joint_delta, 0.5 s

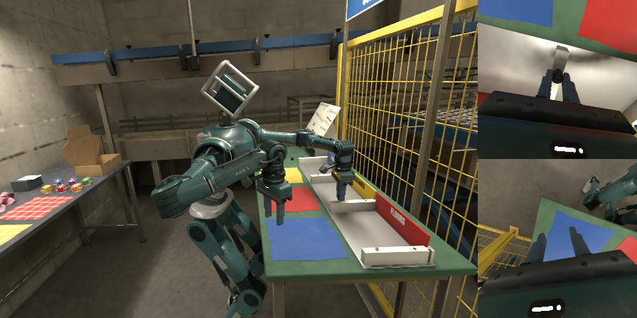R joints 93 91 -74 128 103 -106 -9, 299 -373 156, -1 0 -100, -75 66 1, 46. L joints 85 3 -81 66 82 -96 78, 519 -25 71, 0 1 -100, -28 96 1, 19. Torso joints 357. Base. Camera 419 -1027 559, -30 90 -30, 95 30 -7

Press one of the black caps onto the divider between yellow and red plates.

L499504500508500499504481 B500500500
